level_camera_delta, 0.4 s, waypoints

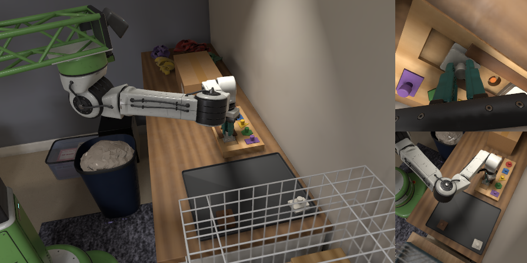R 76 788 1124, 0 100 0, -81 0 59, 18. Base. Camera 852, -4 57 82, 100 7 0

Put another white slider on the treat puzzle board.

R491500552500500500482 B500500500
